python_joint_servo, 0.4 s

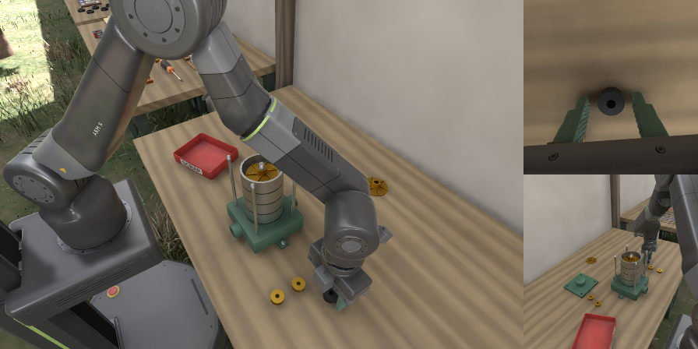R joints 41 54 78 0 48 -42, 437 -411 19, 0 0 -100, 1 -100 0, 48. Torso joints 433. Camera 206 -574 604, 34 63 -70, 86 -51 -4
arm.servo_j([0.710, 0.950, 1.363, -0.001, 0.831, -0.725])
arm.gripper.move(0.048)
torso.move(0.433)

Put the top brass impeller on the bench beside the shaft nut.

arm.servo_j([0.702, 0.807, 1.351, -0.001, 0.985, -0.716])
